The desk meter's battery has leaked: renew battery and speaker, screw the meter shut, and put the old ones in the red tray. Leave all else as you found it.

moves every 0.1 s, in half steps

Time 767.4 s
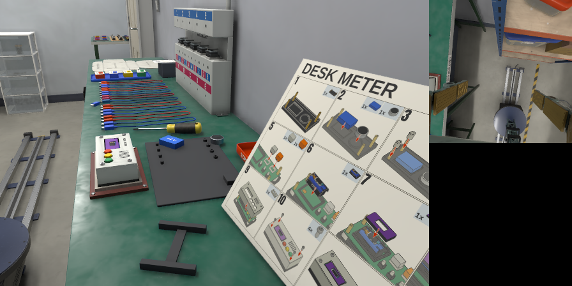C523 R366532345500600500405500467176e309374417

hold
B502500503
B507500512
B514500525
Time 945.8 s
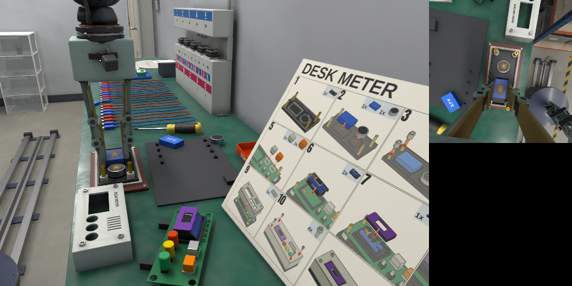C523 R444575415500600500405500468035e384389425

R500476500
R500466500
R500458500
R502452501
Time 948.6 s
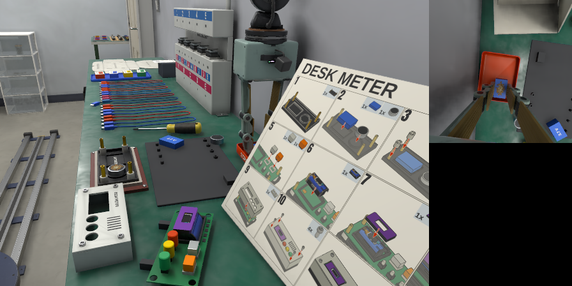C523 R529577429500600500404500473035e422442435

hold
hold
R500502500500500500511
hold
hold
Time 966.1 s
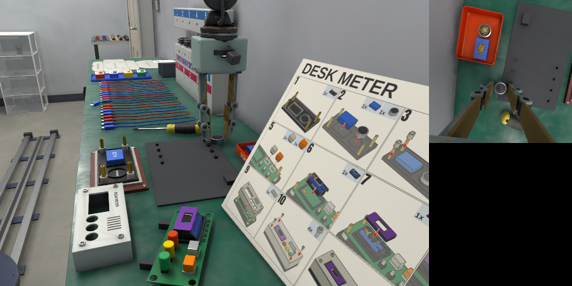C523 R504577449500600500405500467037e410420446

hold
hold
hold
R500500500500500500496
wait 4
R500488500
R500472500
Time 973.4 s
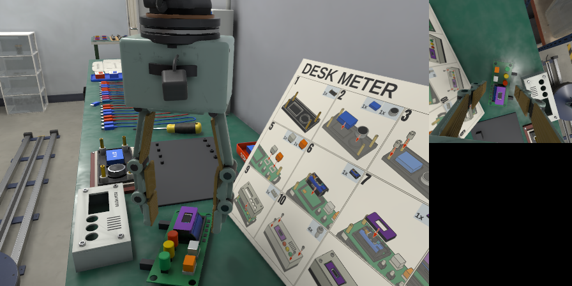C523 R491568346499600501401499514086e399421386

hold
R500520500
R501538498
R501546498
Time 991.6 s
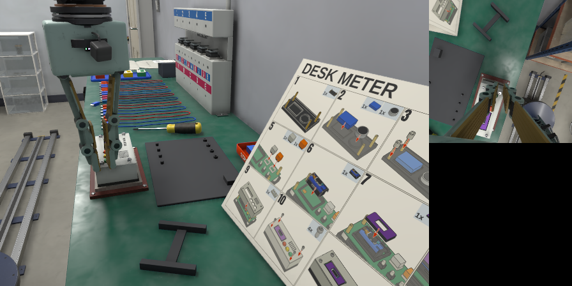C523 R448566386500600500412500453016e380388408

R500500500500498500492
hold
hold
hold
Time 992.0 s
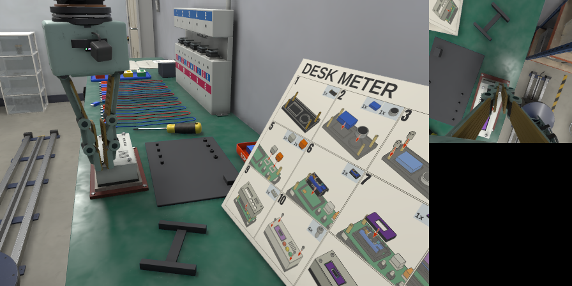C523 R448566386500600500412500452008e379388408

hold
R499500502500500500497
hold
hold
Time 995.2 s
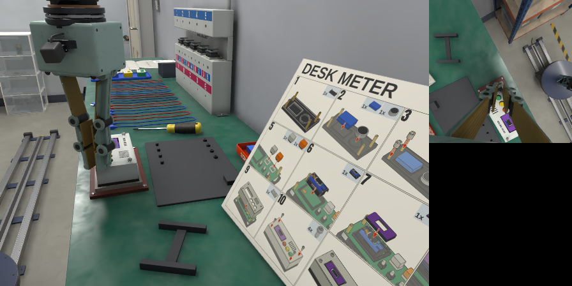C523 R446566386500600500403500523014e379387407

R510500498498418499500
R508500502500418500500
R508500502500420500500
R508500502500430500493
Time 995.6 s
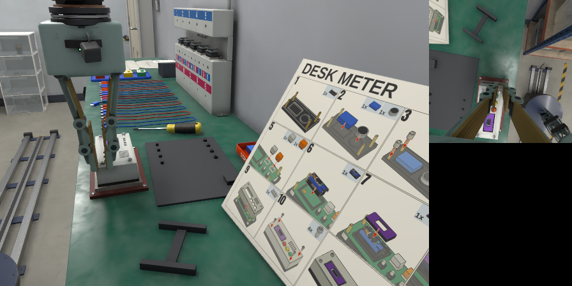C523 R448566386500600500408500462014e379388408

R504500502500462500500
R502502501500490500500
hold
R498500499500510500500
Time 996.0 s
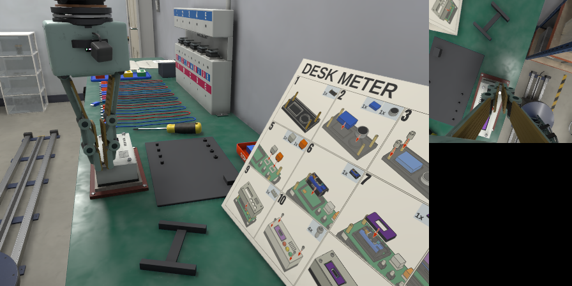C523 R448566386500600500412500453008e380388408

R496500498500542500500
R492500498500570500500
R491500500500580500500
R491502500500582500500
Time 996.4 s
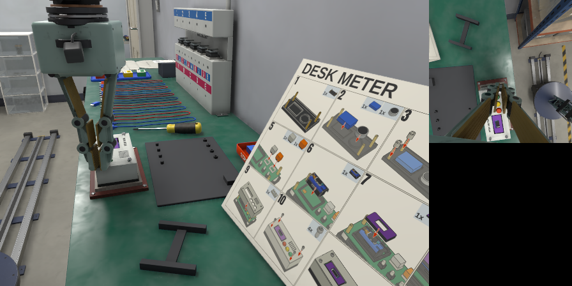C523 R447566386500600500400500503008e379387408

R490502502500582500500
R492502503500580500500
R492500503499578502500
R493500505501578503500
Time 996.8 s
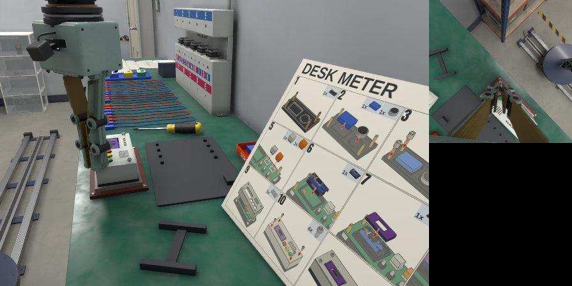C523 R445566386500600499420501560008e378386408

R495502506502578501500
R495502506500578500500
R496502507500576500507
R497502505502550501500
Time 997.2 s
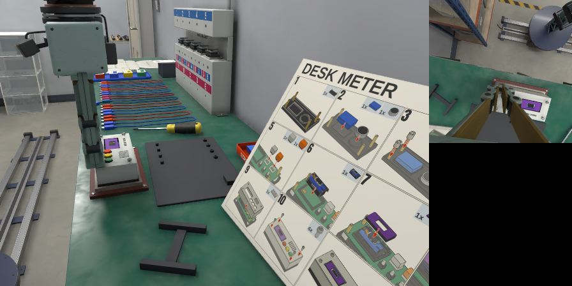C523 R444566388501600499465501594014e377386409

R499502502502520501500
hold
R500500500500496500500
R501500498500472500500
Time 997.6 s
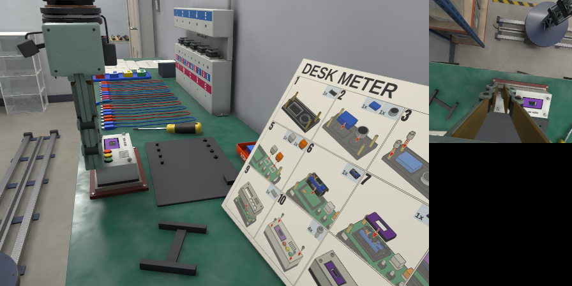C523 R444566388500600500466500594015e378386409

R503498495500440500500
R506500492500424500500
R505500494500422500500
R505500494500422500500
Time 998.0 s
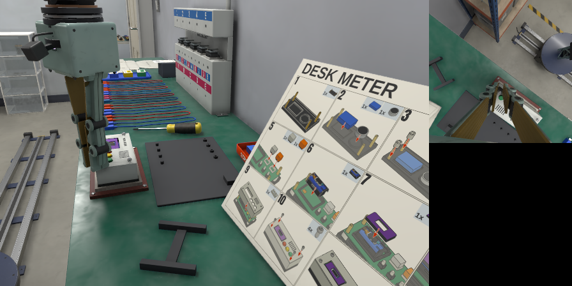C523 R445566387500600500421500561015e378386408

R507500495500422500500
R509500496500420500500
R510500498500420500500
R509500500500420500500
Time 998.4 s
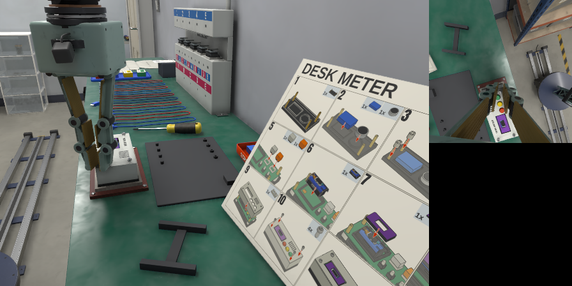C523 R447566386500600500400500504015e379387407

R509502500500420500500
R508500502498420499500
R505500503498434499493
R503500504500468500500
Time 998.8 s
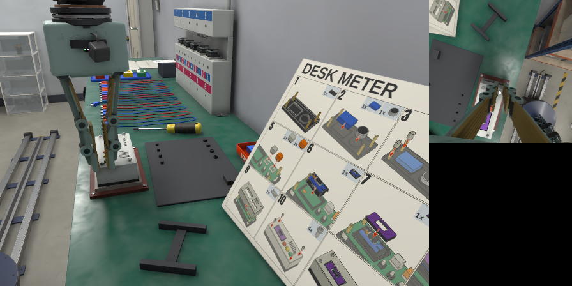C523 R448566386500600500412500453015e380388408

hold
R500500500500500500500
hold
hold
R498500499500516500497
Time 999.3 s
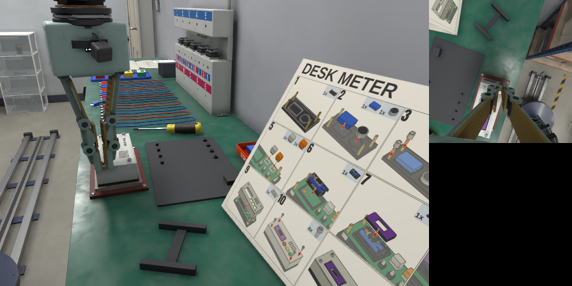C523 R448566386500600500412500452008e380388408

R495500497500548500500
R493500496500574500500
R492500498500582500500
R491500500500580500500
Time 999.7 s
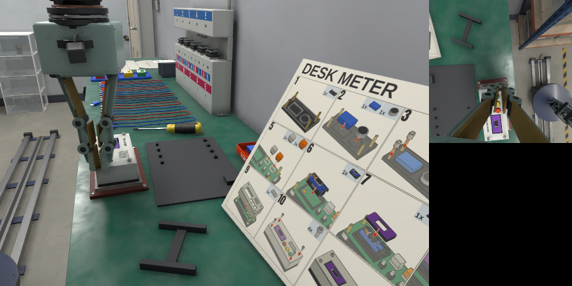C523 R447566386500600500400500499008e379387408

R490500502500580500500
R492500503500580500500
R492500503502578501500
R493500505502578501500
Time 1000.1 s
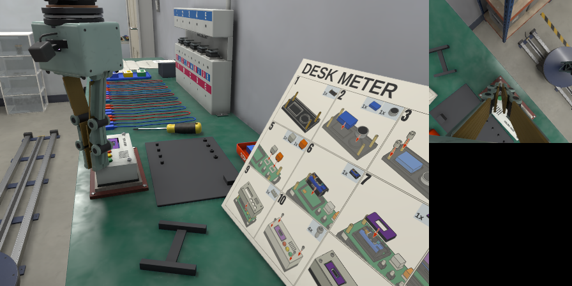C523 R445566386501600500417500556008e378387408

R493500505502578501500
R494500508499578502500
R496500507501572503507
R497500505502544501500
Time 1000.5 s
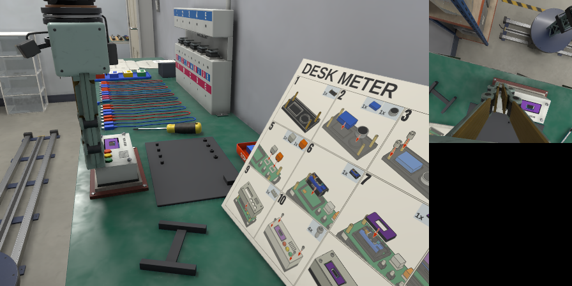C523 R444566388500600500462500593008e378386409

hold
R499500502500502500500
R501502498500494500500
R502500496500466500500
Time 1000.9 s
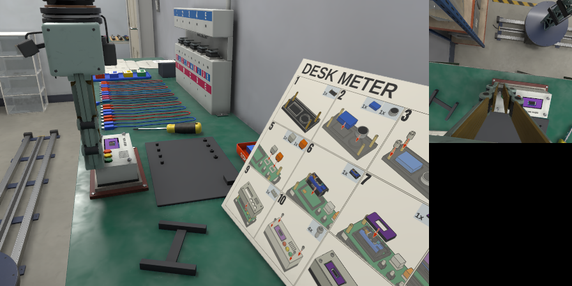C523 R444566388500600500467500594015e378386409

R504500493500436500500
R505500494500422500500
R505500494500422500500
R507500495499422502500
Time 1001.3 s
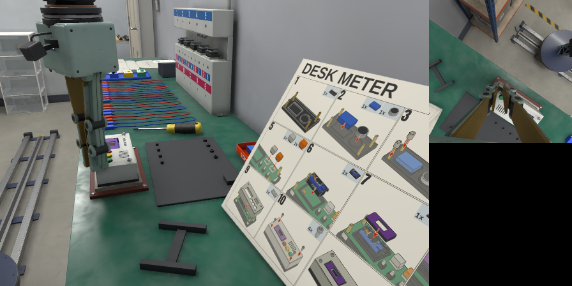C523 R445566387500600500423500564015e378386408

R507500495499422502500
R508500497500420500500
R508500497500420500500
R509500500500420500500
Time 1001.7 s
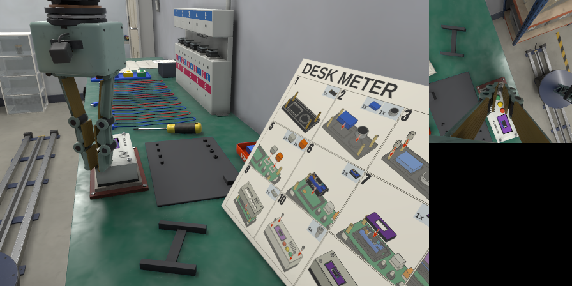C523 R446566386500600500400500508015e379387408

R511500501500420500500
R508500502500420500493
R505500503500440500500
R502500501501474498500
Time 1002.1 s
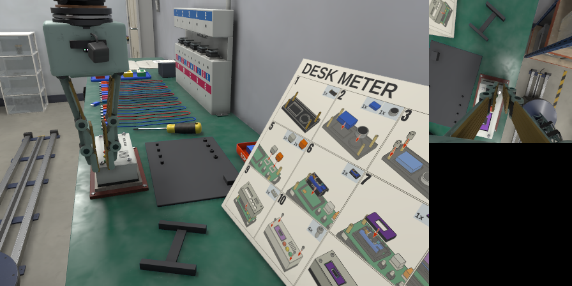C523 R448566386499600500411499454012e380388408

hold
R500500500
R498500499500522500500
R495500497500556500497
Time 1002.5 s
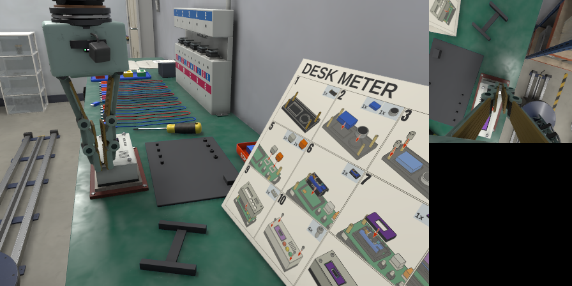C523 R448566386500600500409500458008e379388408

R492500498500576500500
R491500500499582502500
R491500500499582502500
R490500502500580500500
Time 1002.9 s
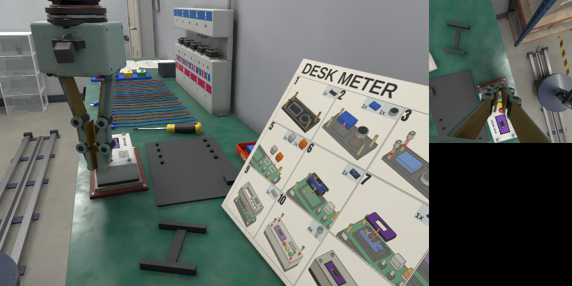C523 R446566386500600500401500517007e379387408

R492500503500580500500
R494500504502578501500
R493500505502578501500
R493500505502578501500
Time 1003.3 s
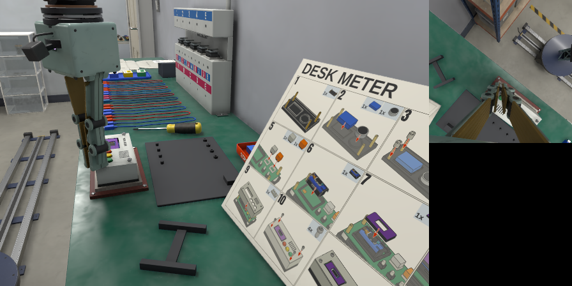C523 R445566387500600500429500570007e378386408

R494500508500578500500
R496500507500568500500
R497500505502538501500
hold
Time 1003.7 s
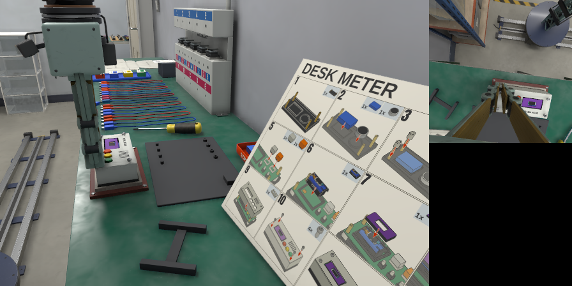C523 R444566388501600500469500595007e377386409

R500500500
hold
R500500500499500502507
hold
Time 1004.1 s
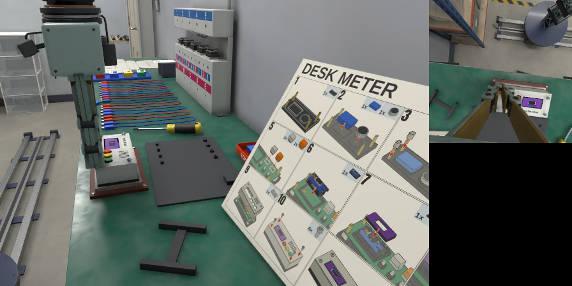C523 R444566388500600500469500595007e378386409

hold
hold
hold
hold
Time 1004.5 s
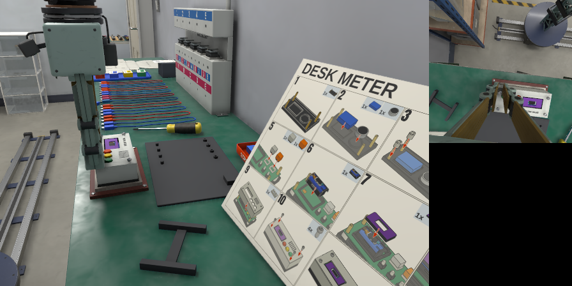C523 R444566388500600500469500595014e378386409

R500500500500490500500
R502500496500460500500
R504500493500432500500
R506500492500422500500
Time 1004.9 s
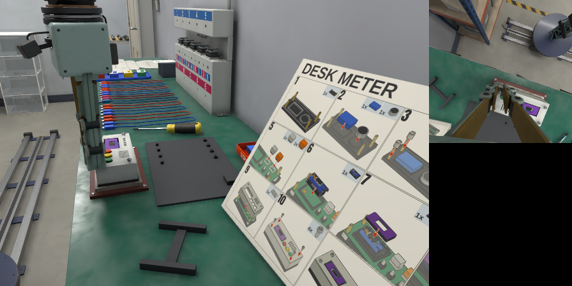C523 R444566387500600500443500582014e378386408

R505500494500422500500
R507500495500422500500
R509500496500422500500
R508500497500420500500
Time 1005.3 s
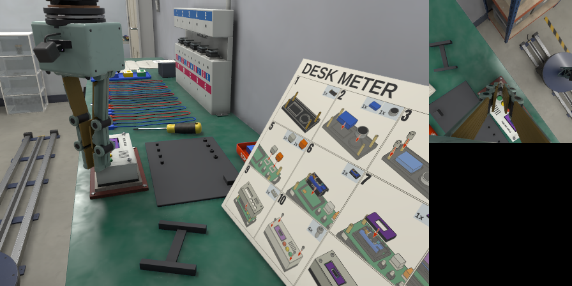C523 R446566386500600500407500536014e379387408

R508500497500420500500
R509500500500420500500
R508500502500420500500
R508500502500422500493
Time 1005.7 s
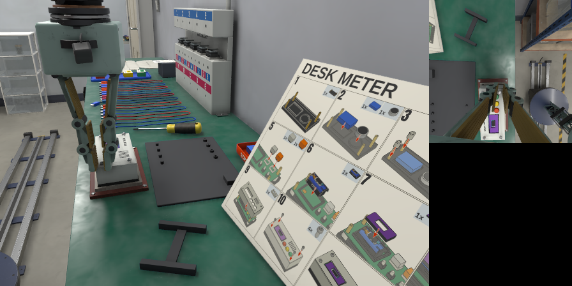C523 R448566386500600500403500475014e379388408

R506500501500446500500
hold
hold
hold
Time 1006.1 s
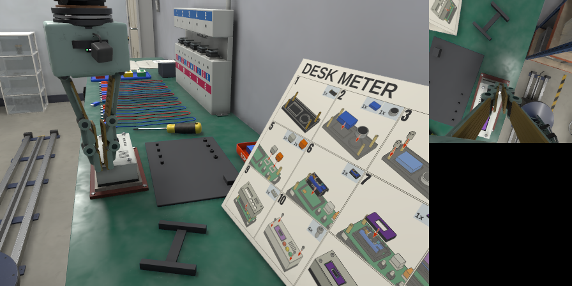C523 R448566386500600500412499452008e380388408

R497500501501528498500
R494500499501562498500
R490500497500578500500
R489500499500582500500
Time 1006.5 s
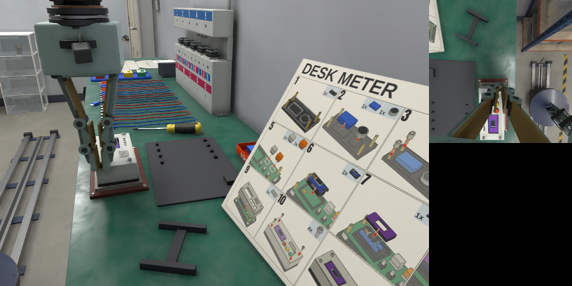C523 R447566386500600500401500489008e379387408

R491500500500582500500
R492500503502580501500
R494500504501578503500
R493500505501578503500
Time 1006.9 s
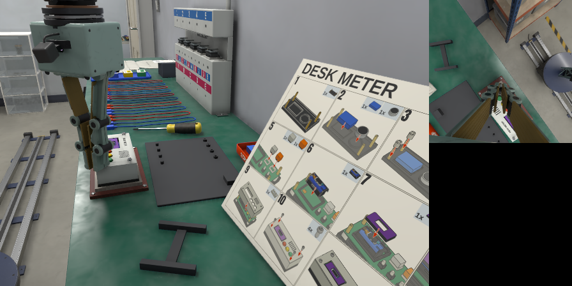C523 R445566386500600500413500549008e378387408

R493500505500578500500
R493500505500578500500
R494500508502578501500
R496500507502562501507
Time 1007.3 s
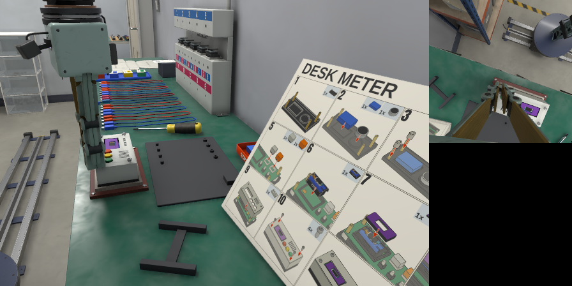C523 R444566387500600500456500590008e378386409

R498500504500532500500
hold
hold
R503500499502484501500
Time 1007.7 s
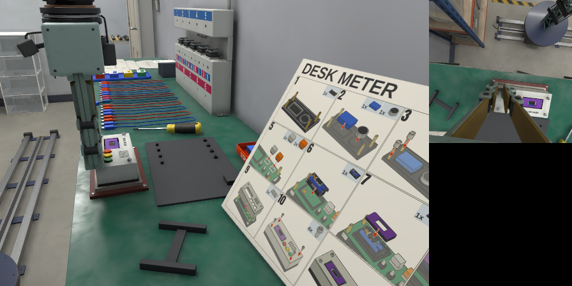C523 R444566388500600500469500595015e378386409

R505500496502452501500
R504500493500428500500
R504500493500422500500
R505500494500422500500
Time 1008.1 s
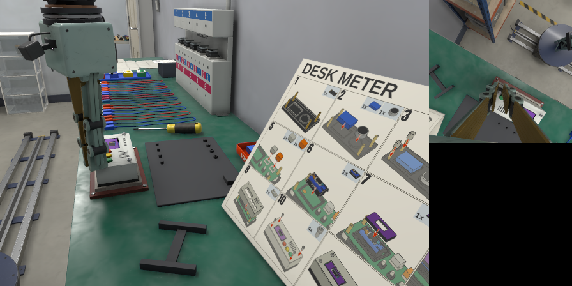C523 R444566387500600500430500571015e378386408

R507500495500422500500
R509500496500422500500
R509500496498420499500
R510500498498418499500
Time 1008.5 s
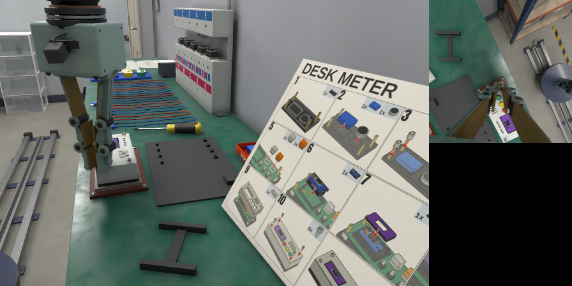C523 R446566386500600500402500518015e379387408

R508500502500420500500
R508502502500420500500
R508500502500424500493
R504500502500454500500
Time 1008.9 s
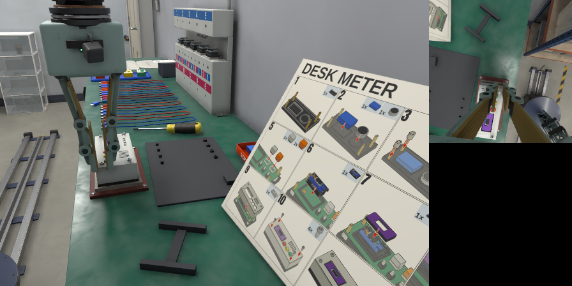C523 R448566386500600500409500458014e380388408

R502500501500486500500
hold
R500500500500506500500
R496500498500536500497
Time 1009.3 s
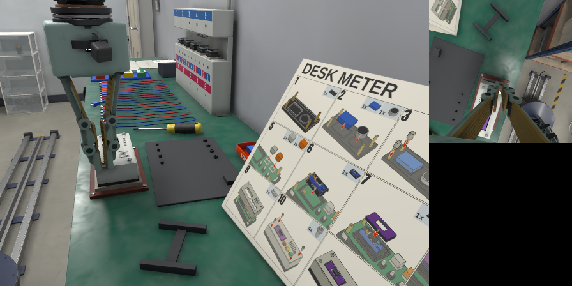C523 R448566386500600500411500454008e380388408

R492500498500566500500
R492500498500580500500
R491500500500582500500
R490500502500580500500
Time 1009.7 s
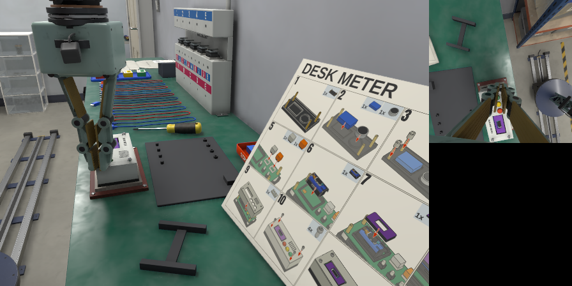C523 R447566386500600500400500508007e379387408

R490500502500580500500
R492500503500580500500
R493500505500578500500
R495500506502578501500
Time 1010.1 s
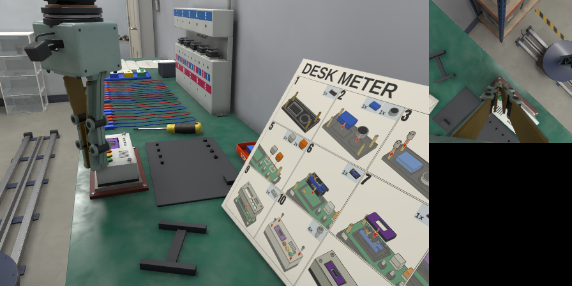C523 R445566386501600500423501564007e378386408

R495500506502578501500
R496500507500578500507
R496500507500556500500
R498500504502524501500
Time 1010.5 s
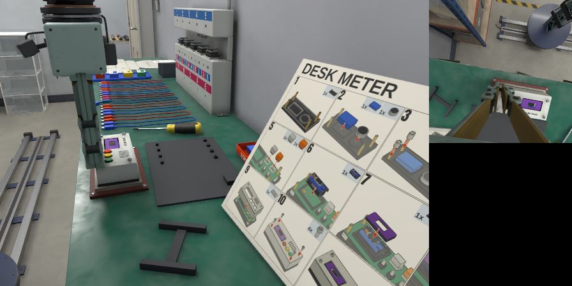C523 R444566388501600500467501594011e377386409

hold
hold
R501500498500478500500
R503500495500446500500
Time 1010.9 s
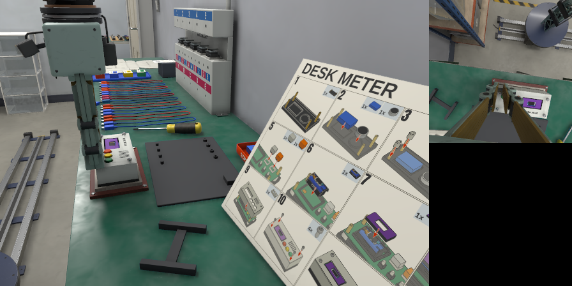C523 R444566388500600500463500593014e378386409

R504500493500426500500
R506500492500422500500
R507500495500422500500
R507500495500422500500
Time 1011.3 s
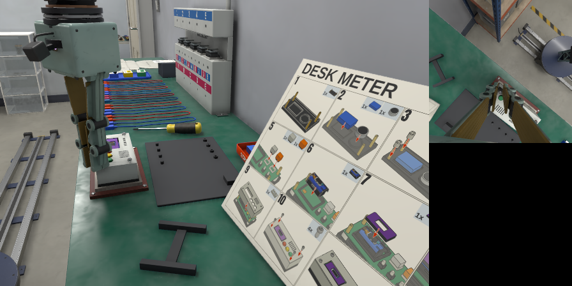C523 R445566386500600501418500557014e378387408

R507500495498422499500
R509500496498420499500
R509500500500418500500
R511500501500420500500
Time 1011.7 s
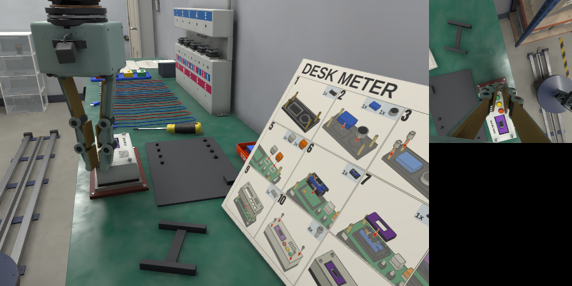C523 R447566386500600500400500499014e379387408

R508500502500420500500
R507500504500430500493
R504500502500460500500
hold
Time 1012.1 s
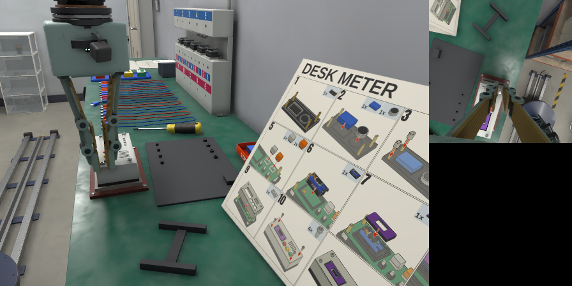C523 R448566386500600500412500452010e380388408

hold
R498500499500512500500
R496500498500542500500
R492500498500570500500
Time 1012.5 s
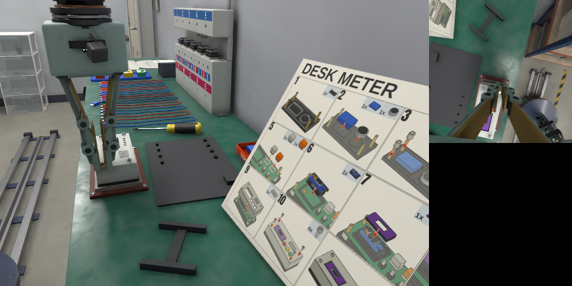C523 R448566386500600500406500465008e380388408

R492500498500580500500
R491500500500582500500
R490500502500582500500
R492500503500580500500
